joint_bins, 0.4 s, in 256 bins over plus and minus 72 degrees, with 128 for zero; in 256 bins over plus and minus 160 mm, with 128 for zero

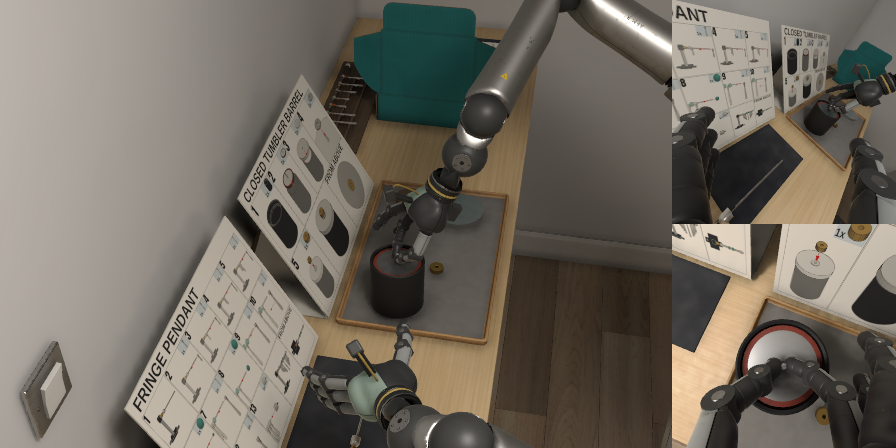R joints 119 16 -123 109 -46 -7 -120, 582 -6 124, 42 20 -88, 50 -87 4, 0, tips 0 -10 144, 23 77 145, 0 7 147, -23 78 145. L joints 3 64 22 104 -68 26 164, 547 360 243, 55 -76 -36, -70 -65 30, 126, tips 0 76 145, 23 -74 147, 0 -74 147, -23 -74 147. Torso joints 690. Base. Camera 273 1233 1249, 25 -73 -64, -95 -30 -3

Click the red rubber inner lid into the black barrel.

127 128 128 128 129 127 128 0 128 119 132 128 128 128 128 141 135 128 128 128 128 128 128 128 128 128 128 255 128 128 128 128 128 128 128 128 128 128 128 128 128 128 128 128
